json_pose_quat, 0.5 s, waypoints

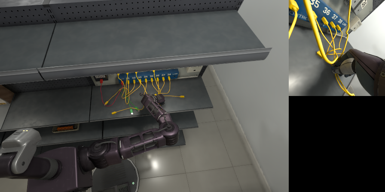R 364 -551 1085, 4 -10 -99, 34 -93 10, 0, tips 12 35 106, 19 40 105, 4 43 107, -11 38 102, -23 40 92. Base. Camera -73 -321 2001, 48 -14 -87, -28 -96 -1
{"arm": {"position": [0.364, -0.551, 1.085], "rotation": [0.051, 0.983, 0.175, 0.009], "gripper": 0.000, "thumb": [0.012, 0.035, 0.106], "index": [0.019, 0.040, 0.105], "middle": [0.004, 0.043, 0.107], "ring": [-0.011, 0.038, 0.102], "little": [-0.023, 0.040, 0.092]}, "base": [0.000, 0.000, 0.000]}

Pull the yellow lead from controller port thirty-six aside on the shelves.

{"arm": {"rotation": [0.050, 0.983, 0.174, 0.010], "thumb": [0.015, 0.054, 0.099], "index": [0.017, 0.032, 0.101], "middle": [0.004, 0.034, 0.103]}}
